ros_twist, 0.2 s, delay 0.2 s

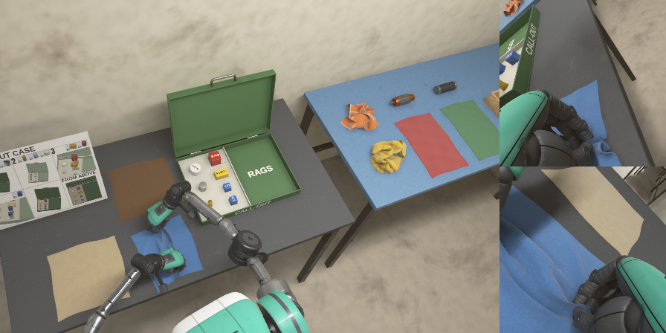R 629 -76 14, 0 1 -100, -4 100 1, 0, tips 16 48 120, 21 62 124, 4 63 124, -12 61 122, -27 63 110. L 445 -50 15, 0 -2 -100, -5 100 -2, 0, tips 16 -46 120, 21 -60 125, 4 -57 124, -12 -55 122, -28 -56 109. Base. Camera -84 180 1637, 40 -37 -83, -53 -84 12

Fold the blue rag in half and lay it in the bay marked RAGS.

right_twist: {linear: {x: -0.002, y: -0.001, z: 0.026}, angular: {x: 0.00, y: 0.00, z: 0.00}}
right_gripper: {position: 0.000}
right_thumb: {thumb_x: 0.000, thumb_y: 0.000, thumb_z: 0.000}
right_index: {index_x: 0.000, index_y: 0.000, index_z: 0.000}
right_middle: {middle_x: 0.000, middle_y: -0.007, middle_z: -0.004}
right_ring: {ring_x: 0.000, ring_y: 0.000, ring_z: 0.000}
right_little: {little_x: 0.000, little_y: 0.000, little_z: 0.000}
left_twist: {linear: {x: 0.001, y: 0.000, z: 0.025}, angular: {x: 0.00, y: 0.00, z: 0.00}}
left_gripper: {position: 0.000}
left_thumb: {thumb_x: 0.000, thumb_y: 0.000, thumb_z: 0.000}
left_index: {index_x: 0.000, index_y: 0.000, index_z: 0.000}
left_middle: {middle_x: 0.000, middle_y: 0.000, middle_z: 0.000}
left_ring: {ring_x: 0.000, ring_y: 0.000, ring_z: 0.000}
left_little: {little_x: 0.000, little_y: 0.000, little_z: 0.000}
cmd_vel: {linear: {x: 0.000, y: 0.000}, angular: {z: 0.00}}
